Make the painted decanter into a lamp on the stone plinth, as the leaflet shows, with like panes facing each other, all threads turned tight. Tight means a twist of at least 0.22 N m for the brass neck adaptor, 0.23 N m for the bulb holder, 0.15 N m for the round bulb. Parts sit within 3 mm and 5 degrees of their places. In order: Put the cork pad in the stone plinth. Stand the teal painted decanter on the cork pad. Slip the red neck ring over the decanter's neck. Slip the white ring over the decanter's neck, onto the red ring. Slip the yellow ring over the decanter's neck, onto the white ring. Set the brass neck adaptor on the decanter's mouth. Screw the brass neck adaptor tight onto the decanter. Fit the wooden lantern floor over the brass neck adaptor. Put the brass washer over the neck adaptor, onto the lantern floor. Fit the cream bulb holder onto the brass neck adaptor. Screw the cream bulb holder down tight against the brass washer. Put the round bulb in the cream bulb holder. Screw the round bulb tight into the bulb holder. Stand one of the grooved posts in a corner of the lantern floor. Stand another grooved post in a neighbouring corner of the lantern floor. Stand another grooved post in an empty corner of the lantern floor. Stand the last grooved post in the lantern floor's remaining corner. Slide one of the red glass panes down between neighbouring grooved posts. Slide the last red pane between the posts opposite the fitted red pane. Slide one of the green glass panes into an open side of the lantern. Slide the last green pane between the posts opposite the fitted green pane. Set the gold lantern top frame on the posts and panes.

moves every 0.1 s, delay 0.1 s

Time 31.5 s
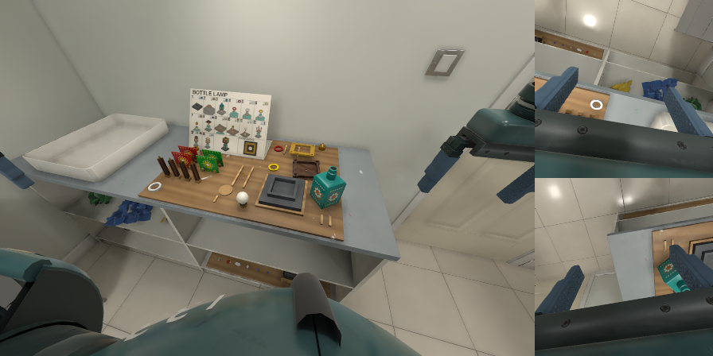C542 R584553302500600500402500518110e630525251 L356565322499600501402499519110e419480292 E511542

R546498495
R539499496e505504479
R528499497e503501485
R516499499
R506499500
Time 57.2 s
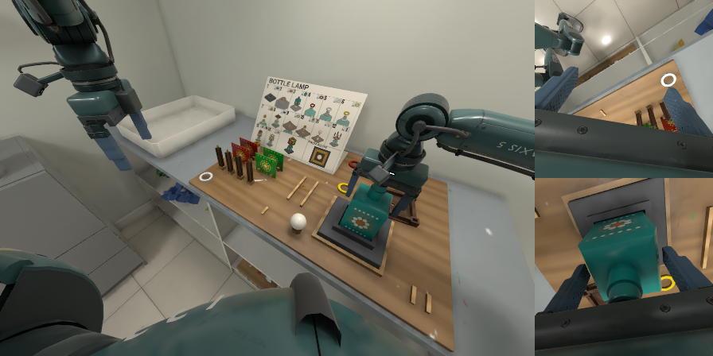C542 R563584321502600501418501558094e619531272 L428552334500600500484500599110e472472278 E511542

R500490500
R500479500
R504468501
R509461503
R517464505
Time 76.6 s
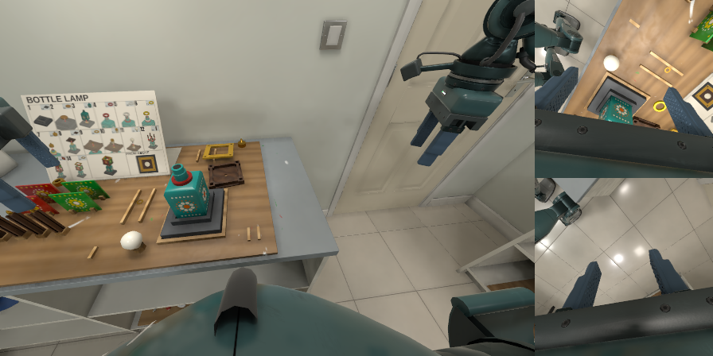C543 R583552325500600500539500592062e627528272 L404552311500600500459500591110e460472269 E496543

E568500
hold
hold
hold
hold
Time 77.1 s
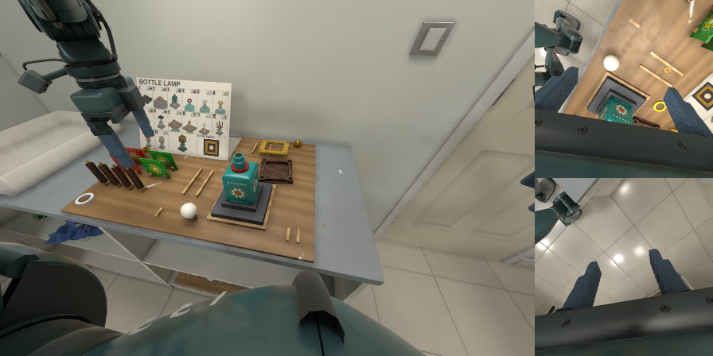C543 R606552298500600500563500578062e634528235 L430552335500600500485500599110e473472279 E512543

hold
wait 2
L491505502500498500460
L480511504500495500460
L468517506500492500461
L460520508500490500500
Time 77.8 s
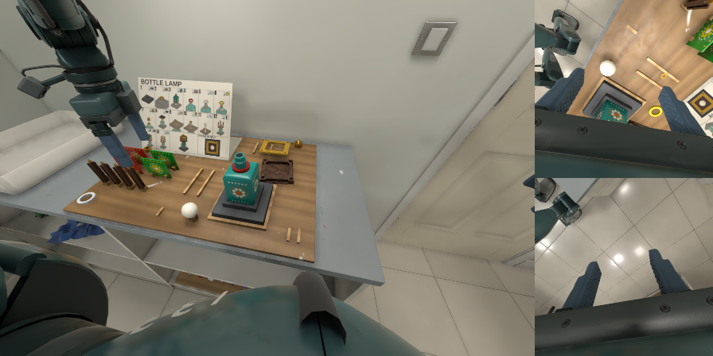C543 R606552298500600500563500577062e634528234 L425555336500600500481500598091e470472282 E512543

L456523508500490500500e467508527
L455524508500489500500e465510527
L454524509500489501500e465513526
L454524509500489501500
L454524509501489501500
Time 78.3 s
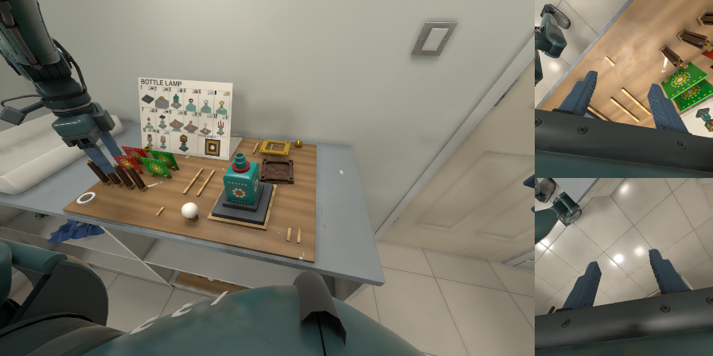C543 R606552298500600500563500577062e634528234 L401568340500600499462500593066e453477296 E512543

L454524509501488500500
L454524509500488500500
L455524509500489500500
L455524509501489501500e462527513
L455526508501489501500e461530511
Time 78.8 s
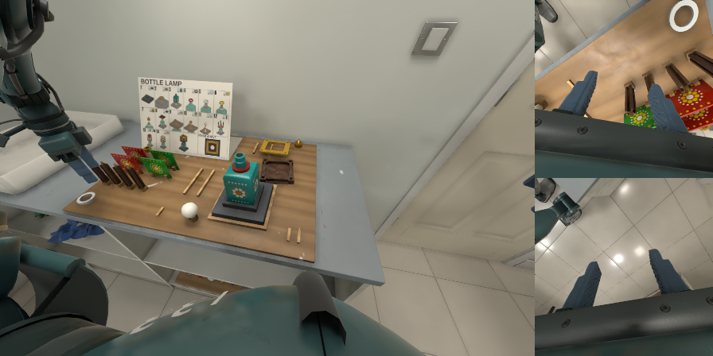C543 R606552298500600500563500577062e634528234 L376580345500600499443501582066e434490308 E512543

L456528508500489500500e462534509
L458530509500490500500
L462531508501491501500
L467530507501492501500
L475525505501494500500
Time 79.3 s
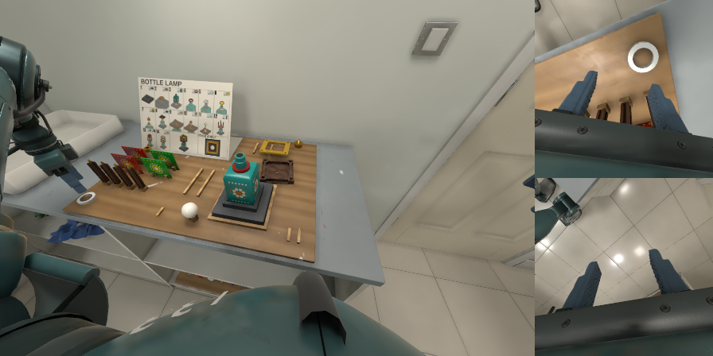C543 R606552298500600500563500577062e634528234 L354596349500600499429500570066e414510313 E512543

L483518504501496500500
L492509503
hold
hold
hold
L499509499
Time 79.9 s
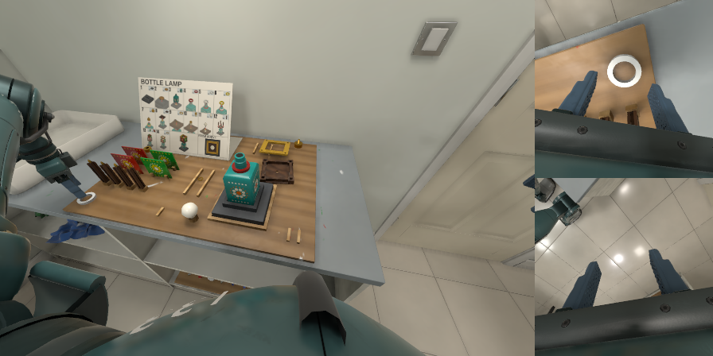C543 R606552298500600500563500577062e634528234 L348603350500600500426500567066e406521313 E512543

L499518499500499500500
L499521499e501519505
L500518500500500500500e504519506
L501512500e503511503
L500507499e501507502
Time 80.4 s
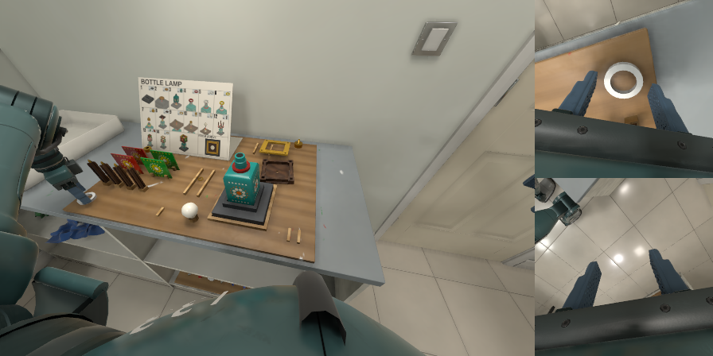C543 R606552298500600500563500577062e634528234 L347610350500600500425500567066e407527314 E512543

hold
hold
hold
L500500501500500500460
L500500501500500500460
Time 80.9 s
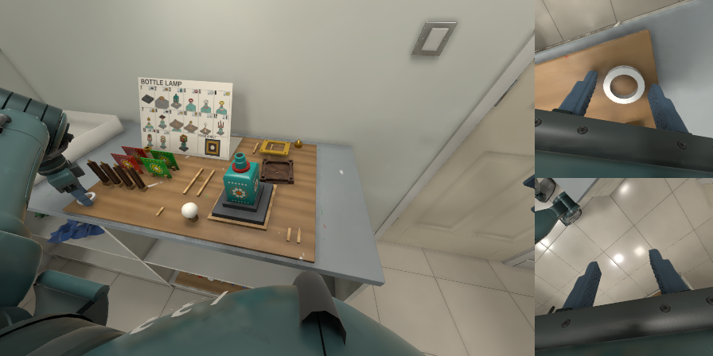C543 R606552298500600500563500577062e634528235 L347612350500600500425500567066e407529314 E512543

L500500500500500500460
L500500499500500500460
L500500500500500500490
L500500500500500500490
L500500500500500500490
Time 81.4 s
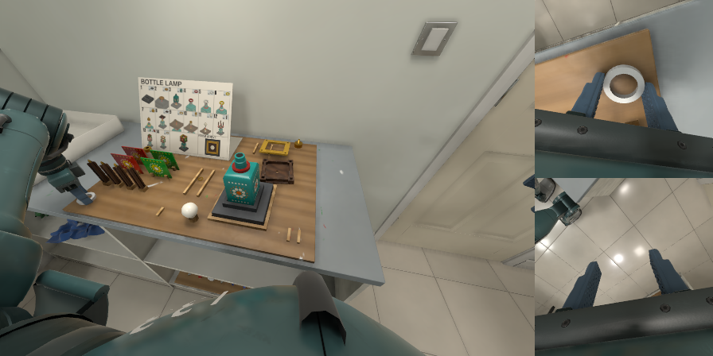C543 R606552298500600500563500577062e634528235 L347612350500600500425500567049e407529314 E512543

hold
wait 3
L507491500
L515482499500501500500
L525473498500502500500
L533468497499502500500
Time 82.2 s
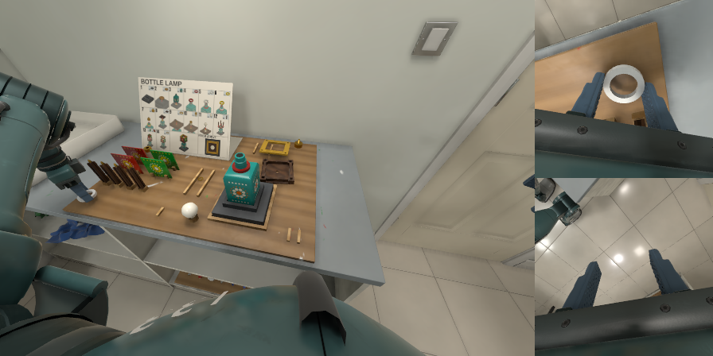C543 R606552298500600500563500577062e634528234 L352607350500600500426500567049e410524316 E512543

L540467497499502500500
L544469497499503500500
L546471497499503500500
L546472496499503499500e540468493
L544474496500503499500e537471490
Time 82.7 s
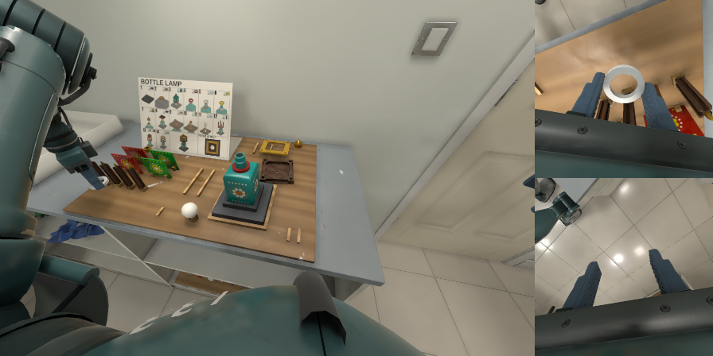C543 R606552298500600500563500577062e634528235 L373591348499600500429499571049e431505317 E512543

L541476497500503499500e536477489
L533481498499502500500e529484491
L523487499499501500500
L511494499
hold
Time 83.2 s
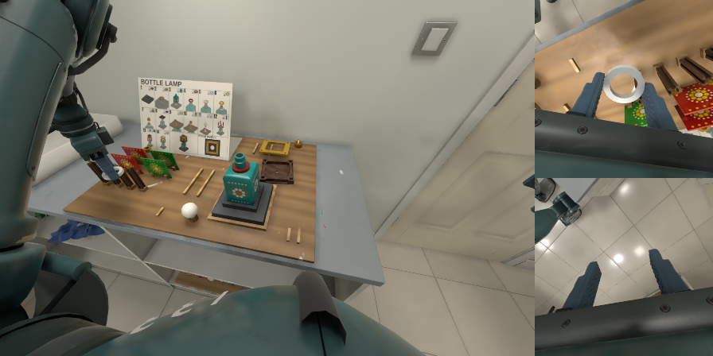C543 R606552298500600500563500577062e634528235 L390580347499600500432499573049e448494312 E512543

L500500500
hold
B500500499
B500500489
B500500472
B500500455
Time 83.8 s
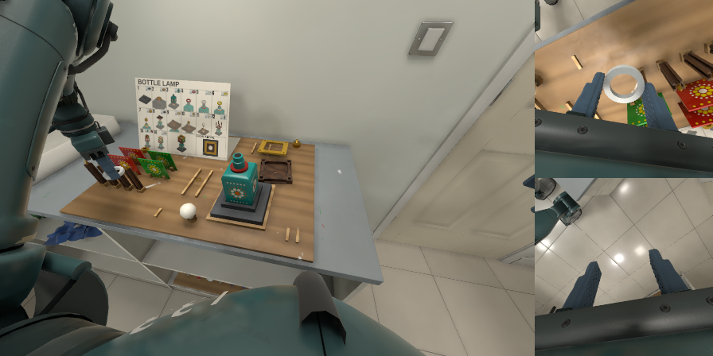C543 R606552298500600500563500577062e634528236 L391580347500600500432500573049e448493311 E512543

L501499500 B499499446
B499499446
B500500454
B500500471
hold
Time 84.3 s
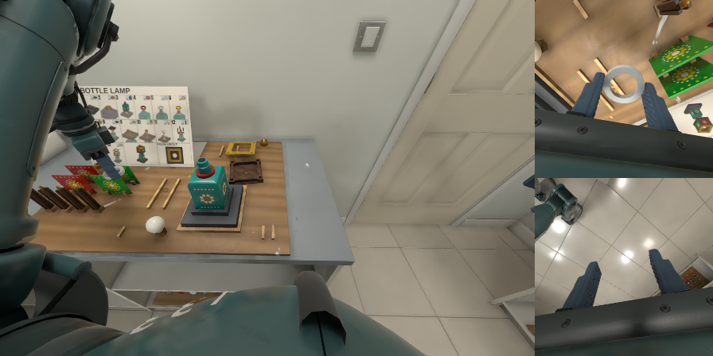C543 R606552298500600500563500577062e633528236 L391580347499600500432500573049e448493311 E512543

hold
hold
hold
hold
hold
hold
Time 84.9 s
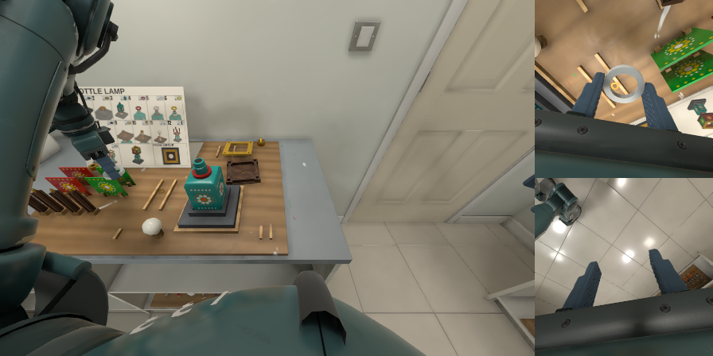C543 R606552298500600500563500577062e634528234 L391580347500600500432500573049e449493311 E512543

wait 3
L499490499
L499478497
L498465496
L497456495
L497451494
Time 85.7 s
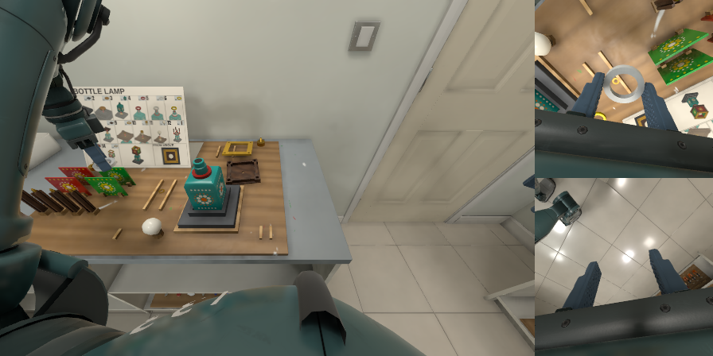C543 R606552298500600500563500577062e634528234 L390569345499600500432499573049e450490309 E512543

L497450493e501481484
L497452494e498483484
L497456494e498487486
L498466496e498491490
L498476497
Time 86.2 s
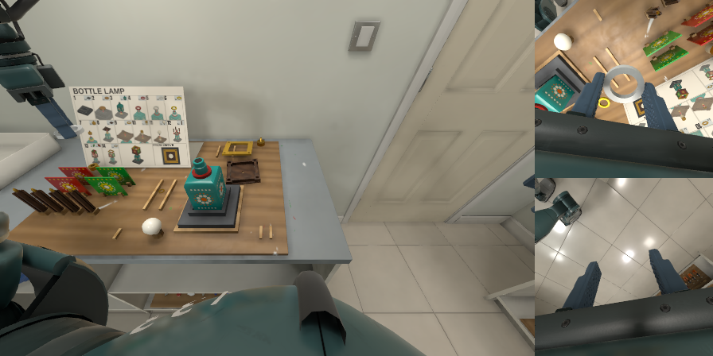C543 R606552298500600500563500577062e634528234 L389544342499600500432499573049e451481301 E512543

L499488498
hold
hold
hold
L490505497497499502500
L479510493494497503500
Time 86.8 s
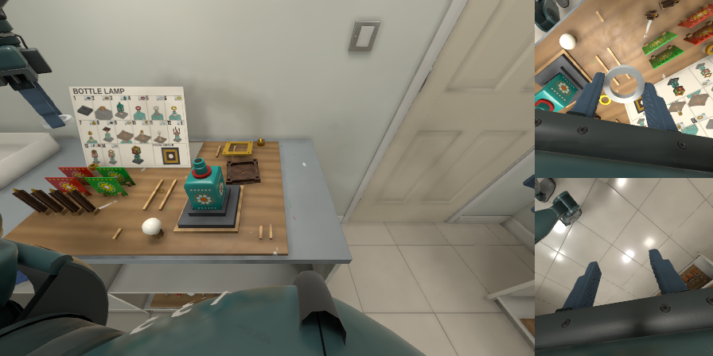C543 R606552298500600500563500577062e634528235 L388539341500600500432500573049e450479299 E512543

L474513491492495504500
L474512490492495505500
L473511487491495506500
L471511485490495506500
L470511484489495506500
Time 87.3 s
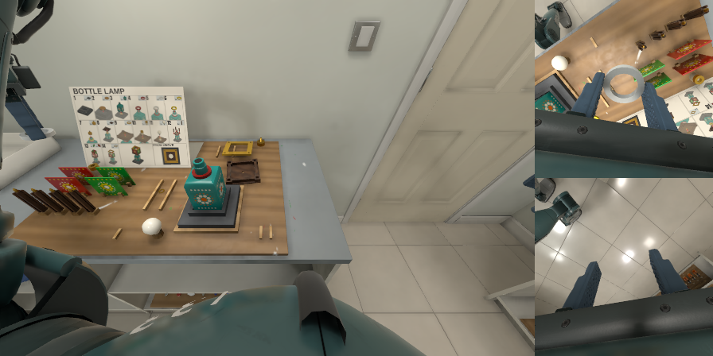C543 R606552298500600500563500577062e634528234 L376545336492599486426504567049e444486306 E512543

L468510482488495507500e483517512
L466508478486494509500e483519512
L464506475484494510500
L463503472482494511500
L462500470481493512500
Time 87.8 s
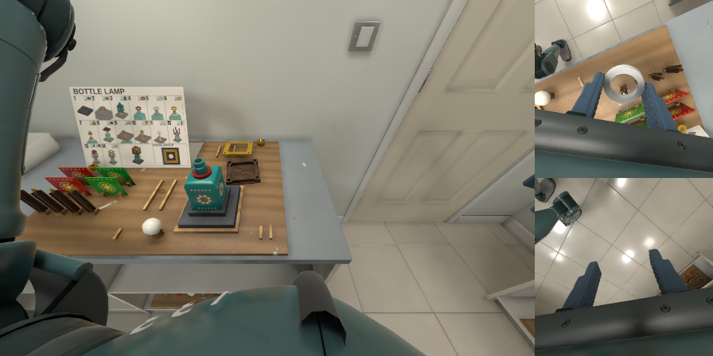C543 R606552298500600500563500577062e634528234 L358550326482590461418508557049e435496313 E512543

L461494467479493514500
L462488466476494515500
L465481466473494516500e479532506
L468474468471493518500e478535504
L473466471469493520500
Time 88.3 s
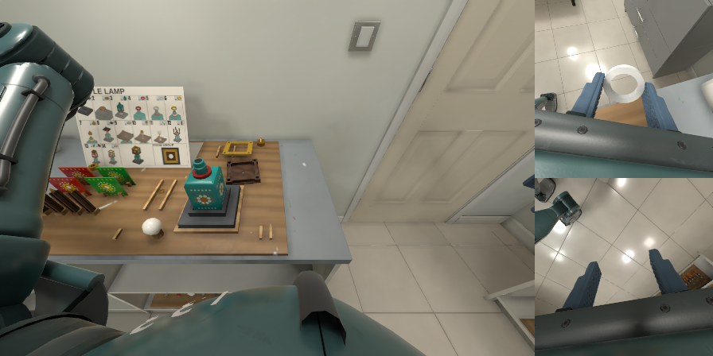C543 R606552298500600500563500577062e634528234 L338545308470560426410507543049e423513318 E512543

L478459476466493521500
L485453485464493522500
L493450493463493523500
L502447504461492525500
L511448515461492526500e477532487
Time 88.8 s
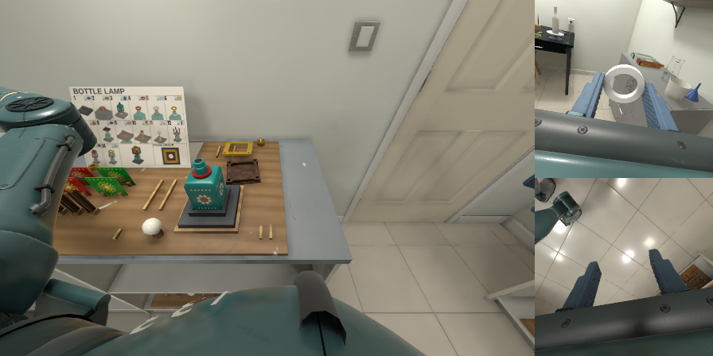C543 R606552298500600500563500577062e634528234 L329523298471492405405492530049e412535317 E512543

L521451526460493528500e481530487
L530457536460493529500e483527486
L539466545462493531500
L547475550464494532500
L556485553466496534500
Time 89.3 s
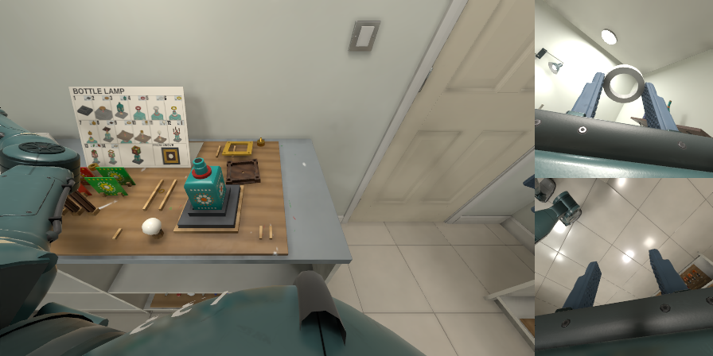C543 R606552298500600500563500577062e634528234 L341499313507424435412464532049e401550310 E512543

L563494555468497536500
L568504553472499537500
L572512548475501537500
L576519542479503537500e501509498
L579524535483505537500e498508496
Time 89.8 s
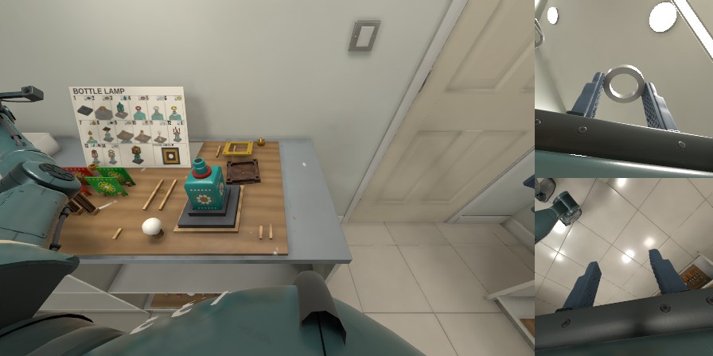C543 R606552298500600500563500577062e634528235 L375498341562424481444440557049e398557306 E512543

L579529527487507538500e493504492
L578532519490508538500e490499492
L575533511493509538500e491494493
L571533504497509537500e492489497
L564533498500509535500e492485498
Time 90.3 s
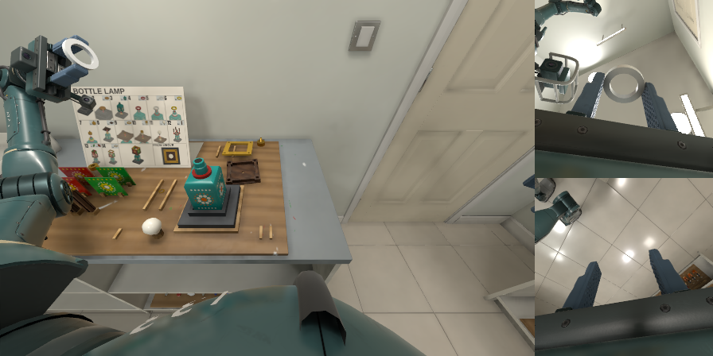C543 R606552298500600500563500577062e634528234 L416514354596477484497435576049e395558303 E512543

L557532493503510534500e495482501
L550530490506510533500e497479503
L543528488508509532500e498479503
L535525488509509530500e498475502
L528523488511509528500e499474503
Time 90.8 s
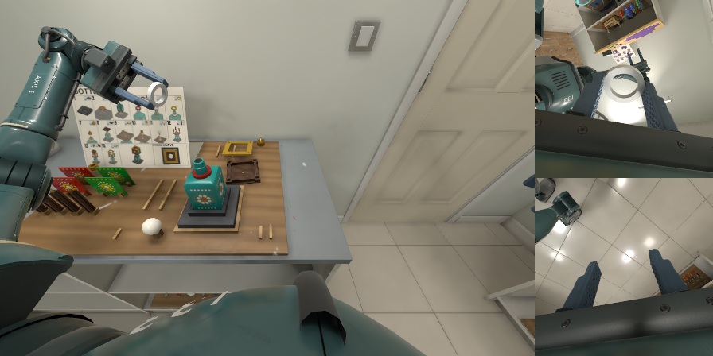C543 R606552298500600500563500577062e634528235 L444532351587538469548446569049e393549303 E512543

L521520489512508526500e502481504
L516518490512507524500e502481504
L511515492511507522500e501480503
L506513493511506520500e501479500
L504512494511506519500e500480499
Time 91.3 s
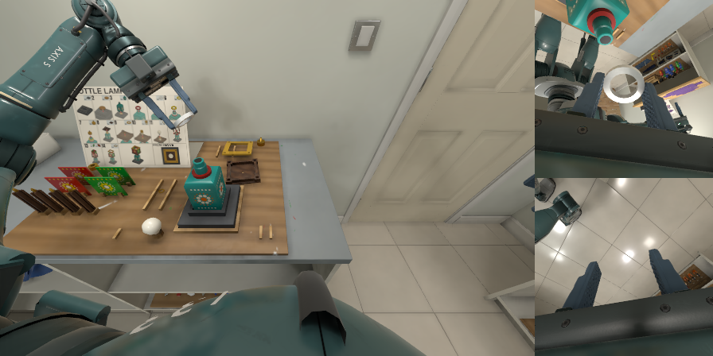C543 R606552298500600500563500577062e634528234 L454543346554579471579465551049e393538305 E512543

L502510496511505517500e501481500
L500507497510505515500e500482498
L498507497509504514500e500485498
L497505498509504513500e501485498
L497503499508504511500e501485498
